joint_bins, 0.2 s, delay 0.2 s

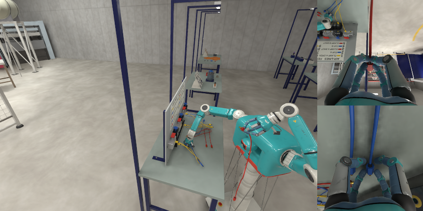R joints 66 65 -98 91 71 -61 86, 450 -431 14, 5 -24 -97, 80 -57 18, 30, tips 0 -21 121, 22 0 122, 0 22 122, -22 0 122. L joints 121 71 -47 98 109 -100 -5, 376 196 681, 60 -32 -73, -12 87 -48, 11, tips 0 8 120, 9 0 122, 0 -17 123, -16 0 123. Torso joints 484. Base. Camera 965 784 1230, -14 -86 -48, -98 18 -2

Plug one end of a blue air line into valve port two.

128 128 128 128 128 128 128 82 128 126 129 129 128 129 128 128 128 128 128 128 128 128 128 128 128 128 128 0 128 128 128 128 128 128 128 128 128 128 128 128 128 128 128 128
